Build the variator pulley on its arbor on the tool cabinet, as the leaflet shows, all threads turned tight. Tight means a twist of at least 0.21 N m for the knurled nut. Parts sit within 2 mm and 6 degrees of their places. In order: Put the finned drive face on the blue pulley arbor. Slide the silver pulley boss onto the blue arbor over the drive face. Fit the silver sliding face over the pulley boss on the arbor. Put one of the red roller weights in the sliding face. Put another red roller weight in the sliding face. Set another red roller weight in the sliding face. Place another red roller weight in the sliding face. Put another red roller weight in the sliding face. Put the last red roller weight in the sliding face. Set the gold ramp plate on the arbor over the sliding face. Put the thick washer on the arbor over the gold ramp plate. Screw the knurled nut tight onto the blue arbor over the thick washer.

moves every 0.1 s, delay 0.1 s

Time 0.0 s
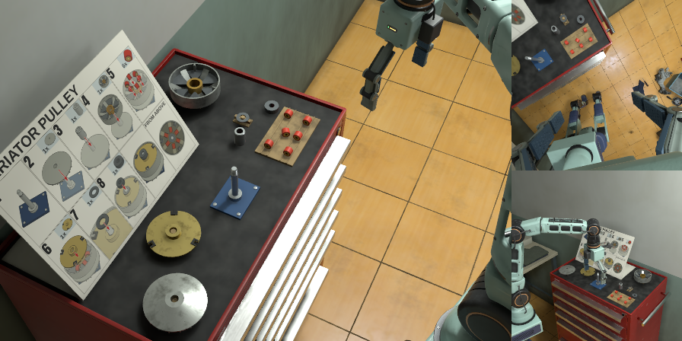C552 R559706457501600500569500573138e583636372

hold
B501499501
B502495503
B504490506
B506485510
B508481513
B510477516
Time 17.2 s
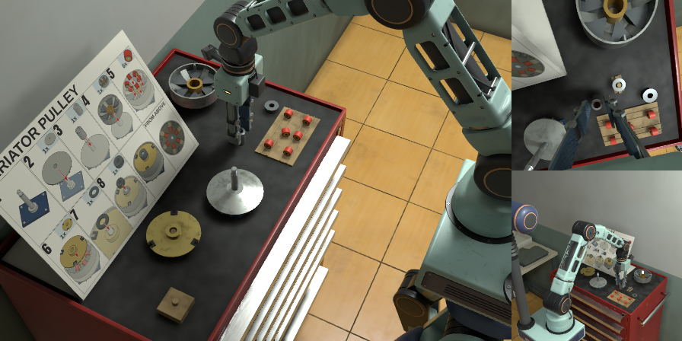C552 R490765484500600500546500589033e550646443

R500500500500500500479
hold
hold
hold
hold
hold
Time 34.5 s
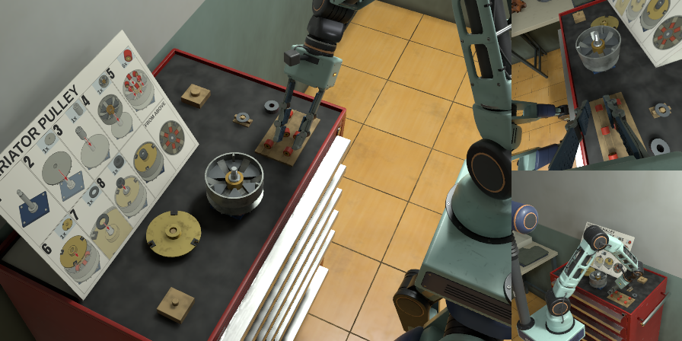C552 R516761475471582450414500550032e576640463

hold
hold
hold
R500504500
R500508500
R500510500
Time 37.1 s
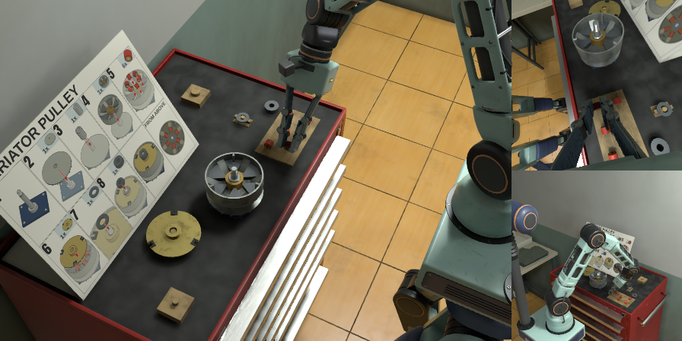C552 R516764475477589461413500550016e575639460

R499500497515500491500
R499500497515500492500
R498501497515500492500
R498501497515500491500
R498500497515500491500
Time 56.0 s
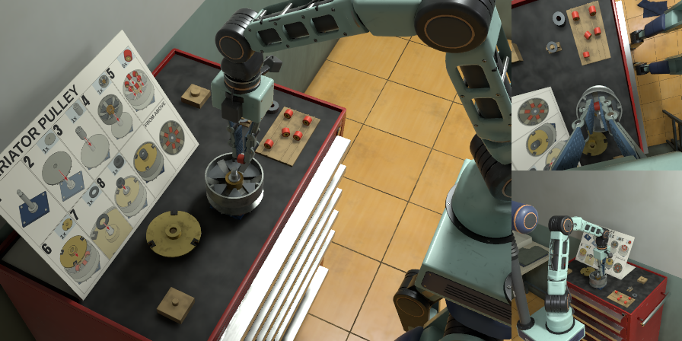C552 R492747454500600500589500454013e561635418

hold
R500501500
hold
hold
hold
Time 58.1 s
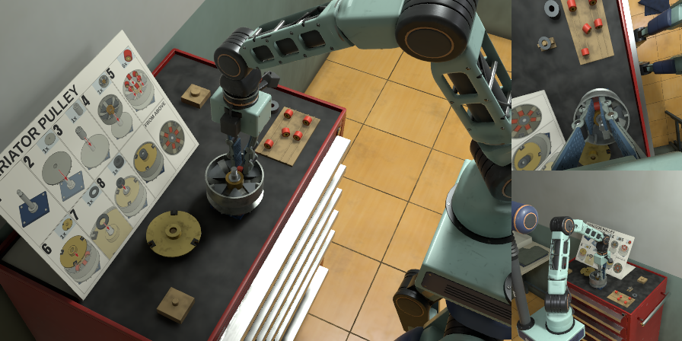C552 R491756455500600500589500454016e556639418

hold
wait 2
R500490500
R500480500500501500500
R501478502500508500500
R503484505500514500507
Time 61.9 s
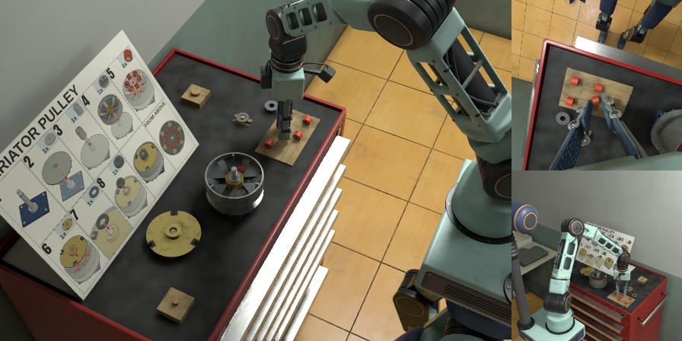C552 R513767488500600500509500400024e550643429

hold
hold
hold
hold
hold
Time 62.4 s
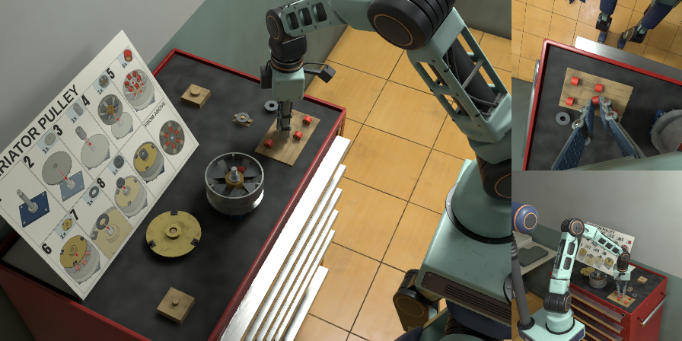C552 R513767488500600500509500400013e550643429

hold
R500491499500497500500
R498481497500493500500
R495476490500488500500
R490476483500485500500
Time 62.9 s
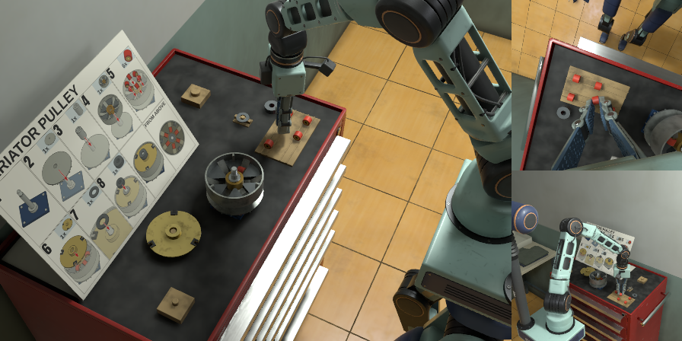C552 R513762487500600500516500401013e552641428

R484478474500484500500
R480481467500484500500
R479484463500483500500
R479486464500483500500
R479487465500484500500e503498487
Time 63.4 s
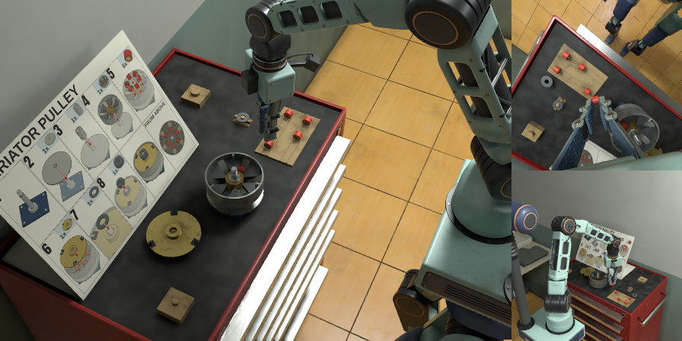C552 R503751471500600500546500411013e560636421

R479487465499484500500
R478487464499483500500
R479487464500483500500
R479488464500484500500
R479491464500484500500
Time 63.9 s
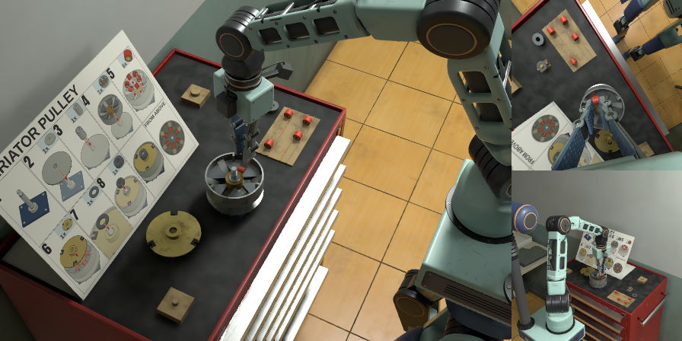C552 R491744452500600500571500429013e562635415

R482499470499484500500
R486506477499484500500
R492510487499487501500
R496511494500490501500
R499509499500495500500
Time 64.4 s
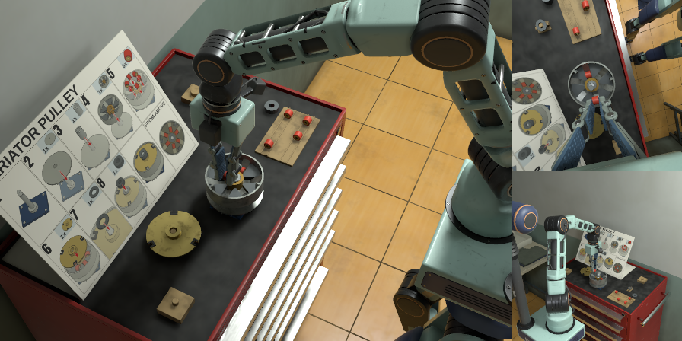C552 R484745439500600500587500451013e559637412

R500507500500498500500
R500504500
R500502501
hold
hold
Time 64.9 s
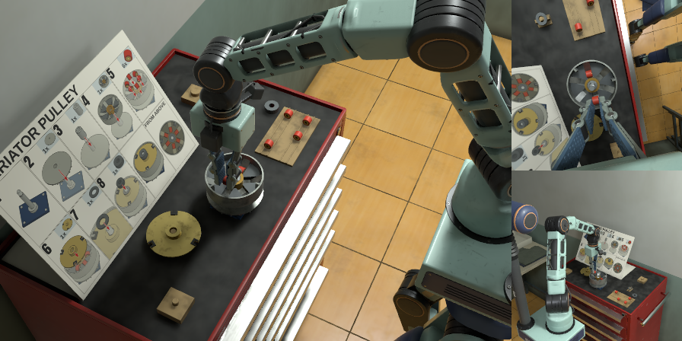C552 R484748439500600500589500454013e557638412

hold
R501504500
R501509500
R500511501
R500510501
R500508501
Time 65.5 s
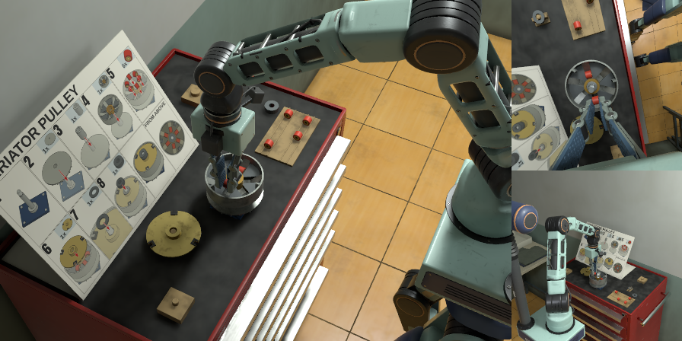C552 R484751439500600500589500454013e556639412

R499507500
R499507500
R499508500
R500506500
R500504500
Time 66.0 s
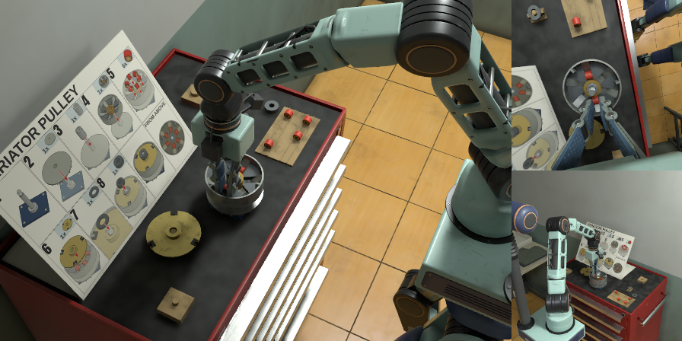C552 R483756440500600500589500454013e554640412

hold
hold
R500500500500499500510
R500500500500500500504
R500500500500500500500
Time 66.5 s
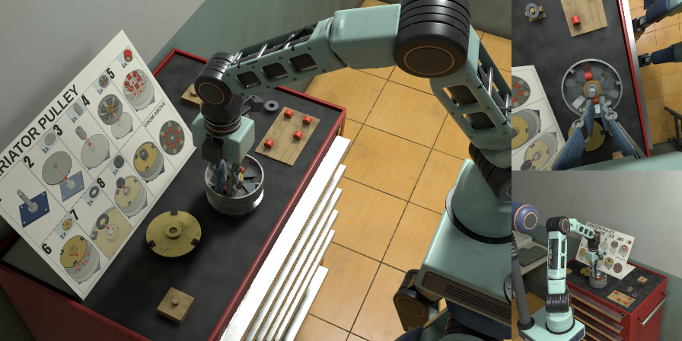C552 R484756440500600500589500455013e554640412

R500501500
hold
hold
R500490500
R500480500500499500500
R501477502500493500500
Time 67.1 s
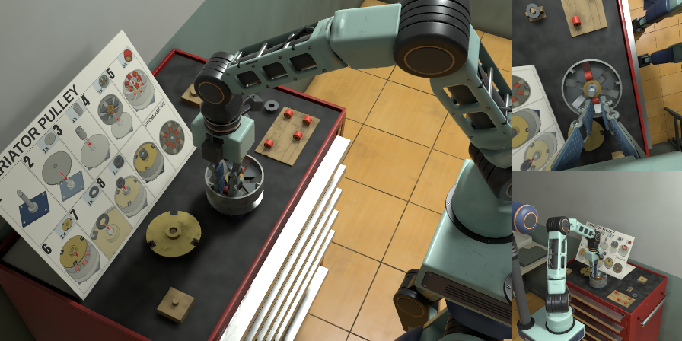C552 R484755440500600500589500455017e554640412

R503482504500486500507
R505485507500483500500
R508488511500482500500
R511491516500482500500
R514494520500482500500
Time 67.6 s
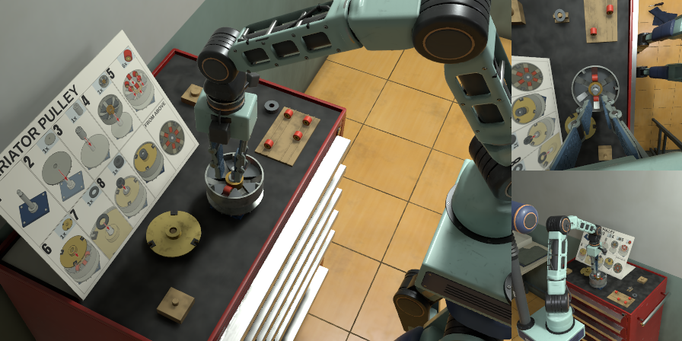C552 R486745443500600500597500478024e560636415

R517497523500483500500
R519500527500483500500
R522503532500483500500
R525505535500483500500
R524506533501483500500
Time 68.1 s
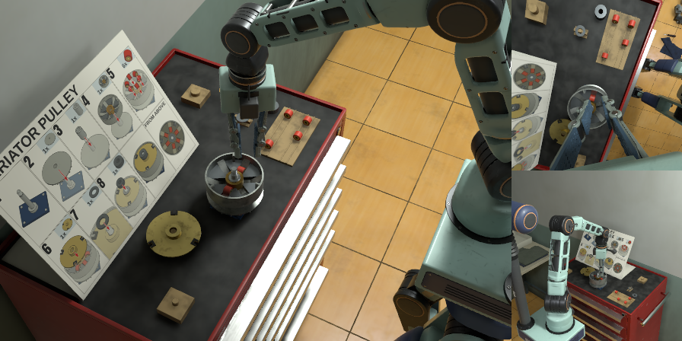C552 R496744456500600500599500511024e566633422

R522506530501483500500
R520507529501483499500
R521507530500483500500
R524508533500483500500
R526509536501483500500
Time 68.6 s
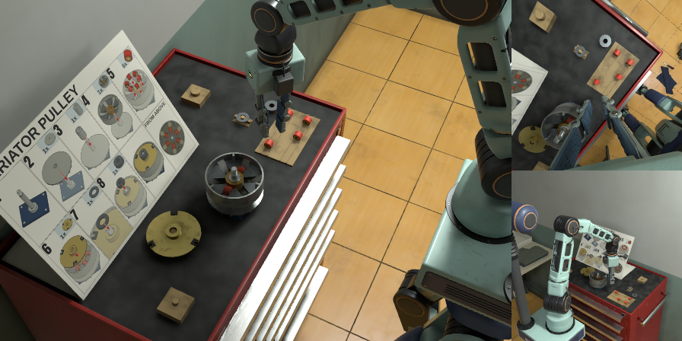C552 R508748473500600500591500542024e569632429

R525511536501483500500
R523512532501483499500
R520512528501483499500
R517512523500482500500
R513513519500482500500
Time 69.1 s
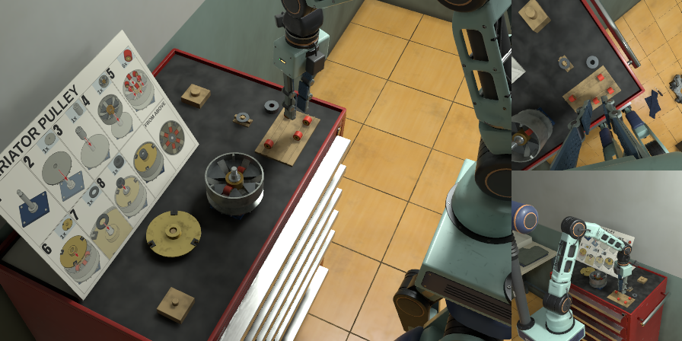C552 R521754491500600500573500568024e569633437

R510513514501483500500
R506512508501484500500
R503510505501486500500
R501508502500492500500
R500506500
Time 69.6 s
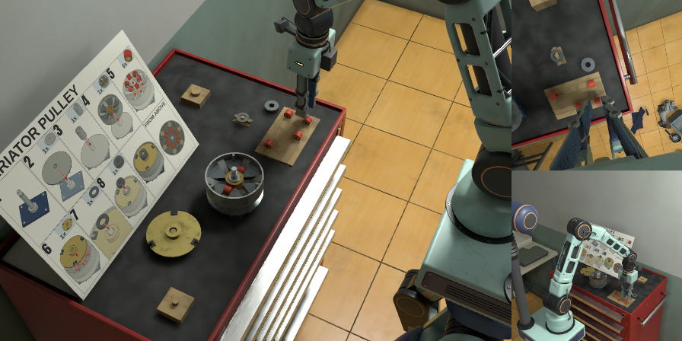C552 R526760498500600500548500588024e568635443

R500504500
R500503500
hold
hold
hold
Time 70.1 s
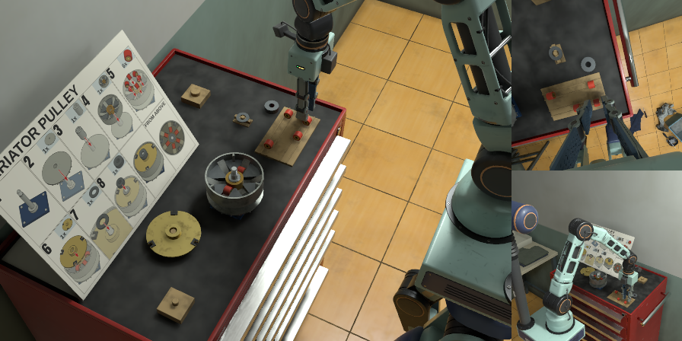C552 R526762498500600500547500588024e567636444

R500504499500498500500e496501498
R500509498500497500500
R499510498
R500508500
R500505500
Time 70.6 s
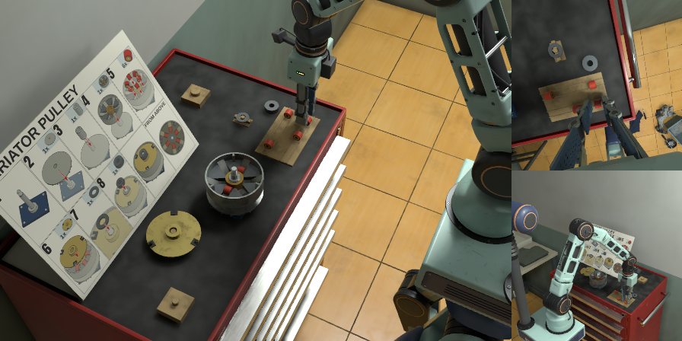C552 R526766497500600500544500590024e565637444

R500503500
hold
hold
R500500500500500500483
hold
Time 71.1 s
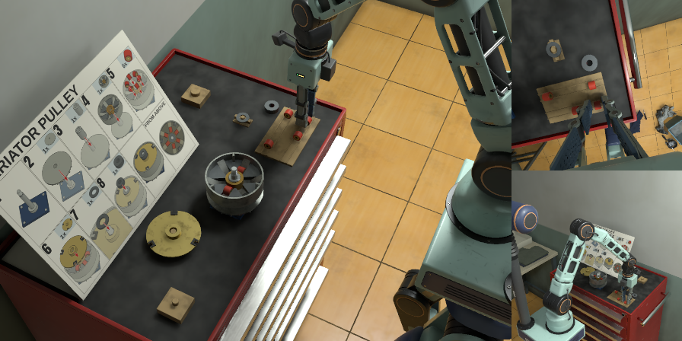C552 R526767497500600500544500590024e564637445

hold
hold
hold
hold
hold
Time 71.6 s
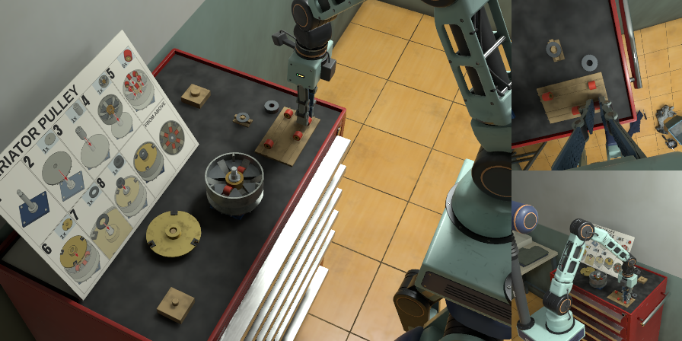C552 R526767497500600500544500590013e564637445

hold
R498488498500497500500
R494477493500493500500
R483472482500490500500
R473474471500489500500
R467477464500491500500
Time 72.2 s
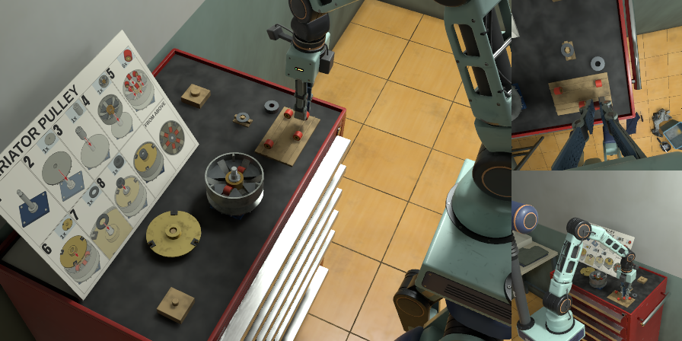C552 R522759494500600500536500593013e567635441

R466481463500492500500
R465484462500492500500
R465486462500493500500
R464486462499493500500
R464487462499492500500
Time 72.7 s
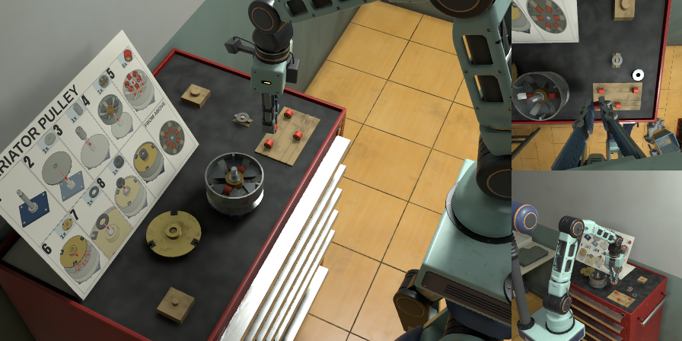C552 R504749474500600501521499598013e567633433

R464489462499492500500
R465491462500492501500
R467495463500491501500
R472501469500490500500
R480507479499491500500
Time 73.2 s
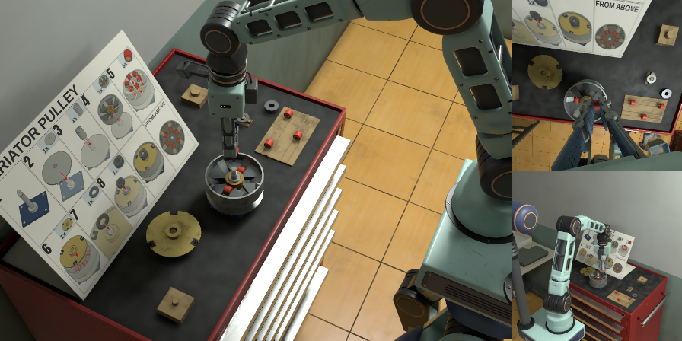C552 R484743453500600501506499600013e560636428

R489511490499493501500
R497509497499496501500
R500506500
R500504500
R500503500
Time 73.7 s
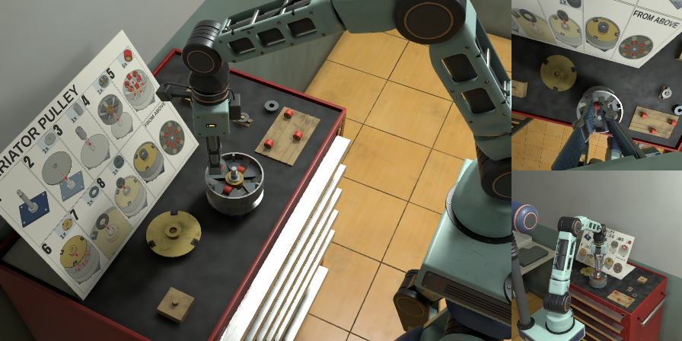C552 R479747447500600500495500600013e555639427

hold
hold
hold
R501504500
R502508500
R501510500
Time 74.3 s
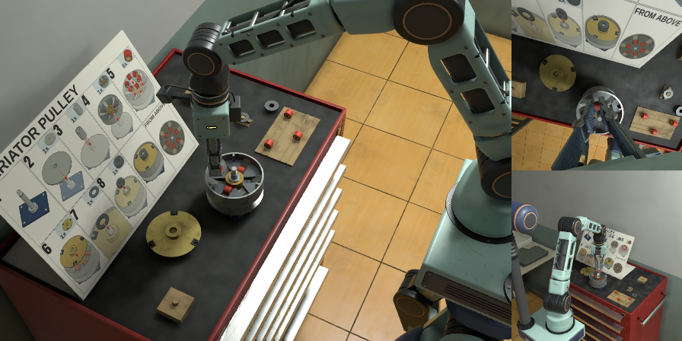C552 R479749447500600500495500600013e555639427

R500510499
R500509499
R500508498
R501507499
R500507499
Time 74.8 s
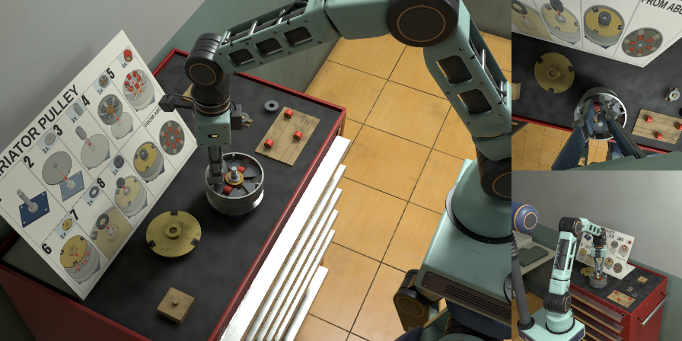C552 R479754447500600500495500600013e553640427

R500506500
R500505500
hold
hold
hold
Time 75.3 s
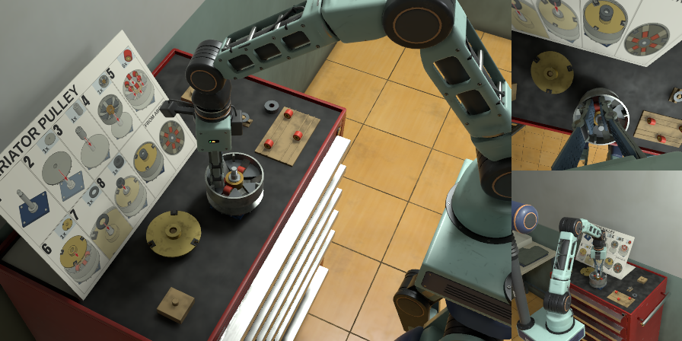C552 R479757447500600500495500600013e552641427

R500500500500500500510
R500500500500500500504
hold
hold
hold
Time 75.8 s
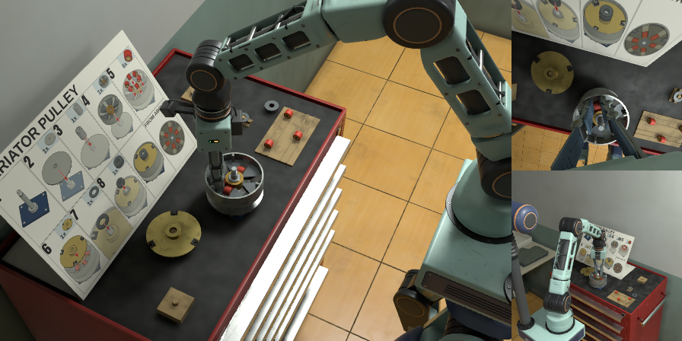C552 R479757447500600500495500600017e552641427

hold
R500489500
R501478501500501500500
R507468507500506500500
R516467514500511500507
R527480524500512500500
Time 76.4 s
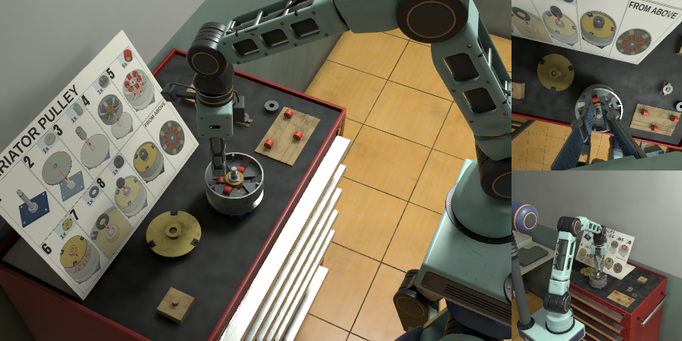C552 R481746449500600500501500600017e556638427

R535497531500512500500e521489502
R539507535500511499500
R538510533500510499500
R539512534500510499500
R540513535501510500500
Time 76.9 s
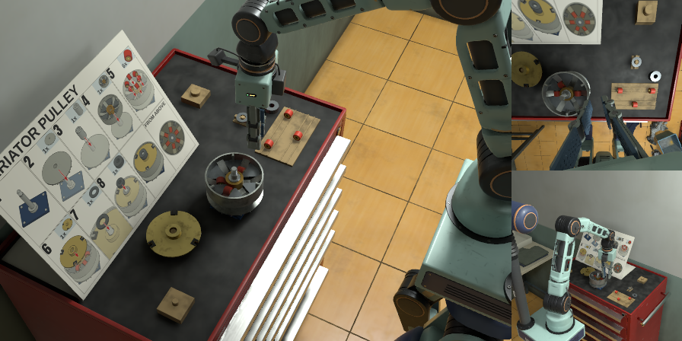C552 R501746465500600500522500598024e567633429

R538513534501510500500
R537514532500510499500
R531519528500509499500
R525523523501509500500
R516521514501508500500
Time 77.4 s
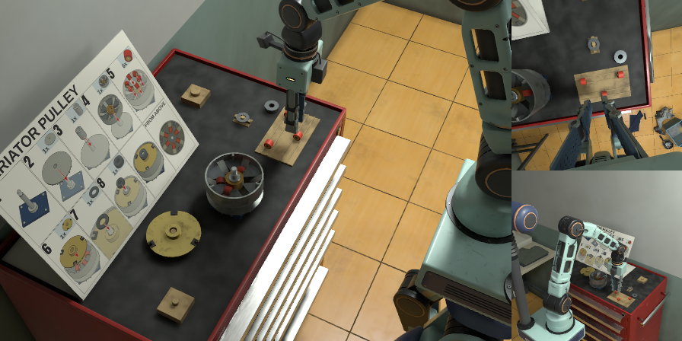C552 R520755482500600500539500592024e572631434

R507516506500506499500
R501510501
R499506500
R500503500
R500502500
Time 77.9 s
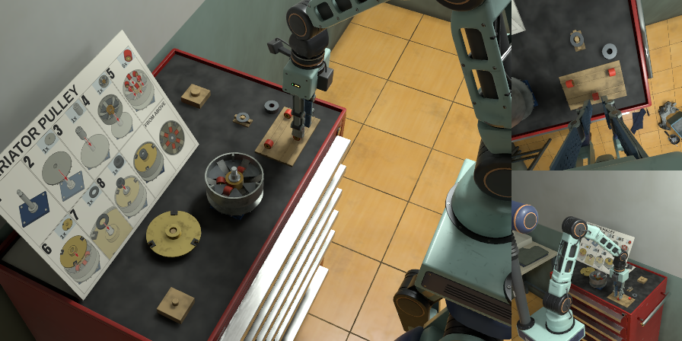C552 R523762485501600500546500589024e569633437

hold
hold
hold
R500505500500499500500
R500510500500498500500
R500511500
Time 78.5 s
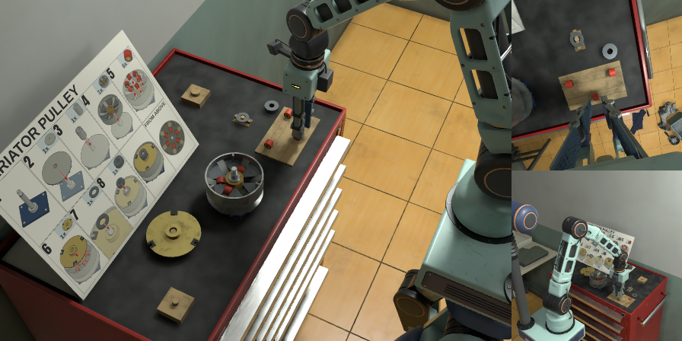C552 R523763485501600500545500589024e568634438

R499509500
R500505500
R500503500
hold
hold
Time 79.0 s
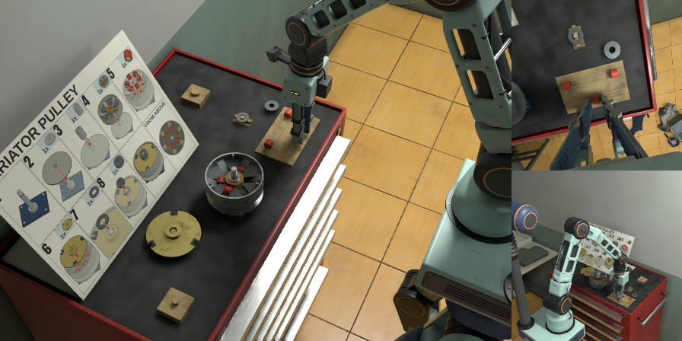C552 R523767485501600500544500590024e566635439

R500500500500500500483
hold
hold
hold
hold
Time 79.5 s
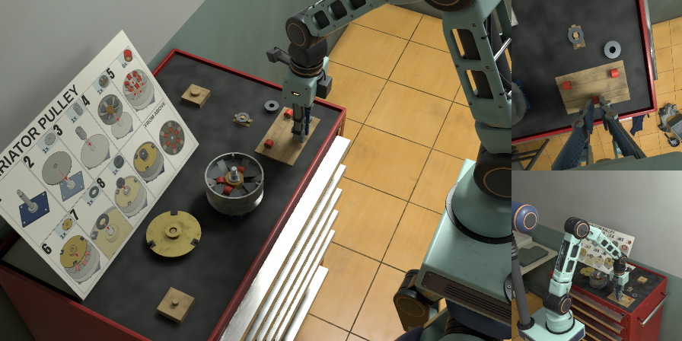C552 R523767485501600500544500590013e566635439

hold
hold
hold
R499490499500497500500
R497480496500494500500
R491473486500491500500
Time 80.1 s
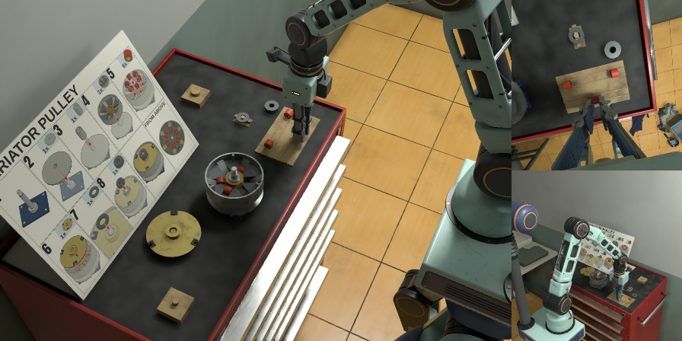C552 R523766485501600500542500591013e567634438

R484471476500488500500
R478474470500488500500
R476478467500490500500
R475480465500492500500
R474481464499492500500
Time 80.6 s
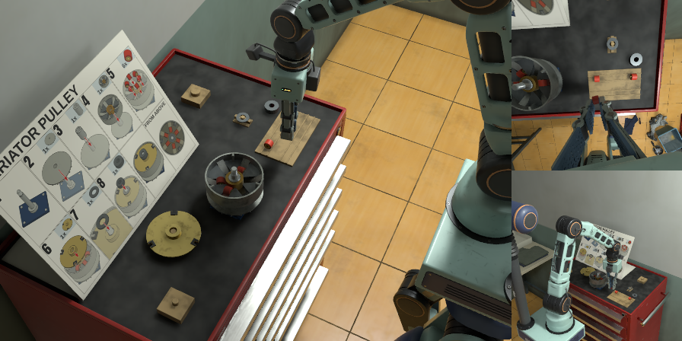C552 R514752472500600500524500597013e573630431

R474484464499491500500
R474487464499491500500
R477494467500490500500
R480500472500488501500
R488506483499489501500
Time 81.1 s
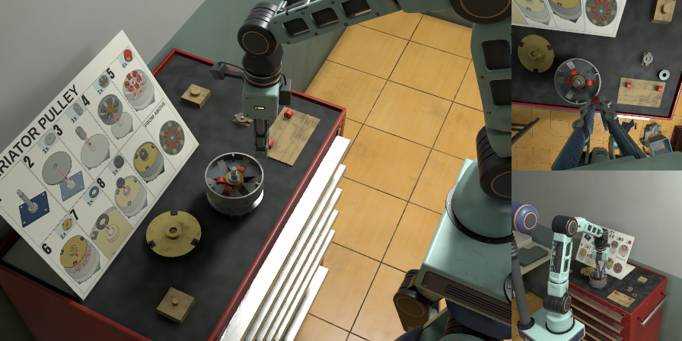C552 R500744453501600501507499600013e572631427

R494509492499492500500
R498509498500496500500
R500506500
R501503500
R500502500
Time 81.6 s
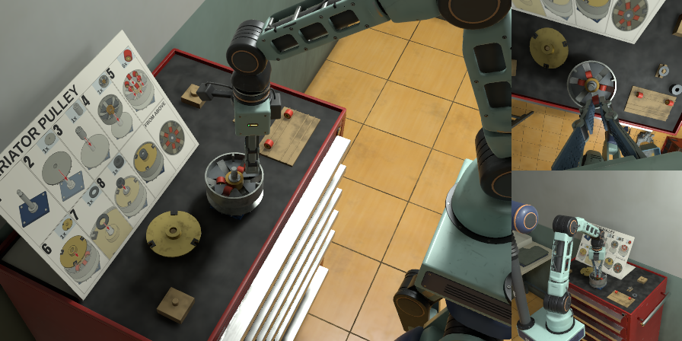C552 R496747448501600500495500600013e568632426

hold
hold
hold
R500504500500499500500
R499509500500498500500
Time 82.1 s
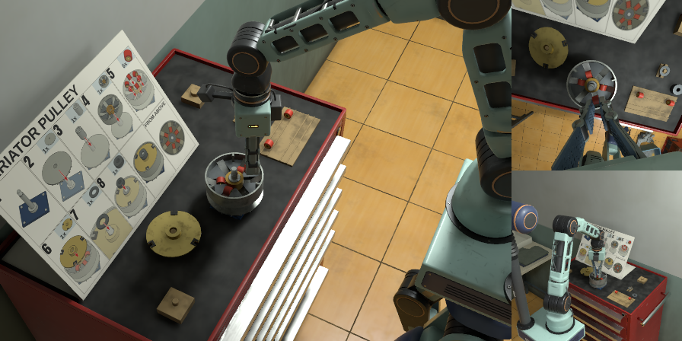C552 R496748448500600500495500600013e568632426

R499511500
R500510500
R500509499
R500508499
R500507499
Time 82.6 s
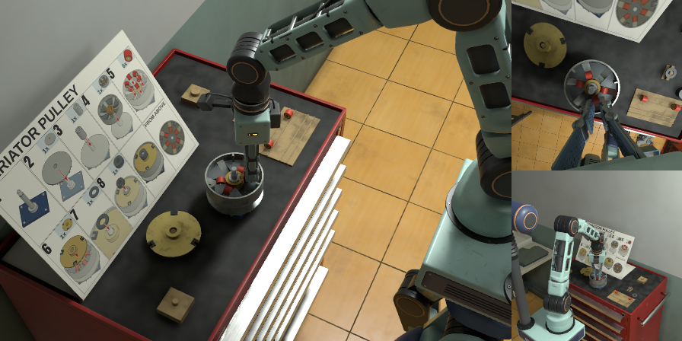C552 R496753448500600500493500600013e565633427

R500507500
R500506500
R500505500
hold
hold
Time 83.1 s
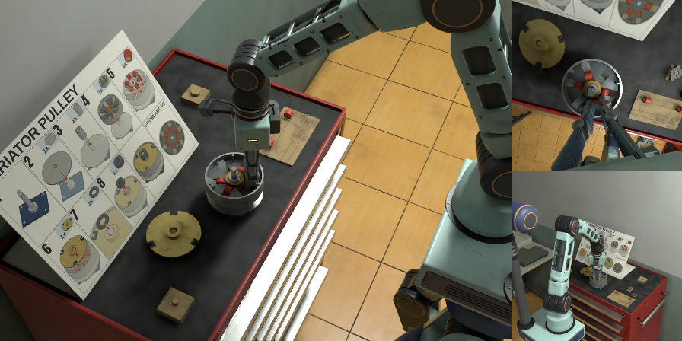C552 R496757448500600500493500600013e564634427

hold
R501500500500500500510
R501500500500500500504
hold
hold
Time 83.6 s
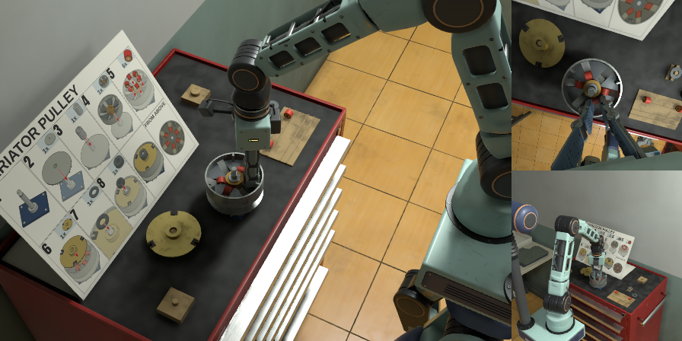C552 R496756448500600500493500600017e564634427

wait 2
R500490500
R500479501500501500500
R502475507500508500500
R506481516500514500507
R510492530499517500500
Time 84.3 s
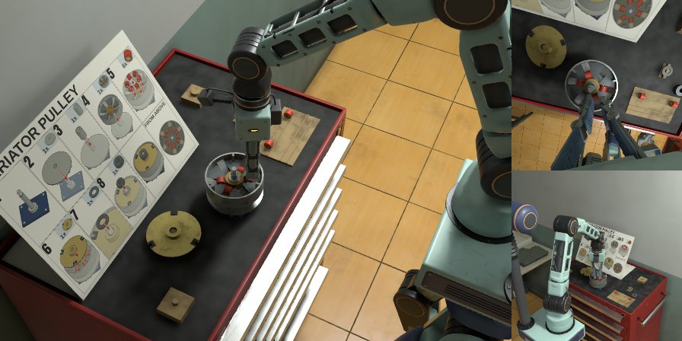C552 R496749449500600500498500600017e568632427

R513502541499516500500e499501507
R516511547500515500500
R515516545501514500500
R514521540501515500500
R511525532500516500500
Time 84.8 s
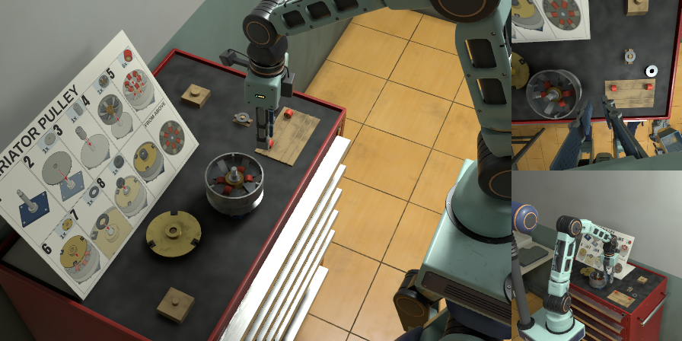C552 R504751470500600500527500596024e567633431

R506522519500513500500
R502516508501509500500
R501510502501505500500
R500506500
R500504500
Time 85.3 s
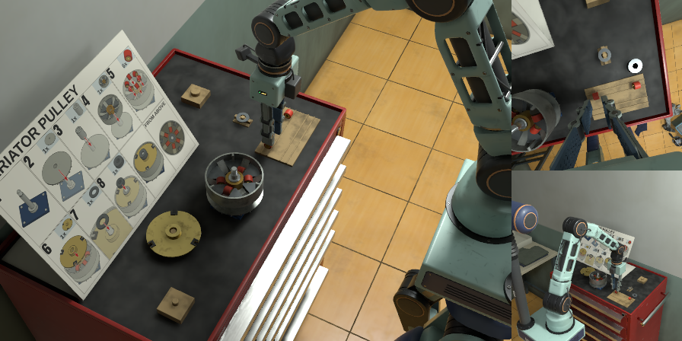C552 R507761479500600500547500588024e561637436

hold
hold
R500500500
hold
hold
R499505500
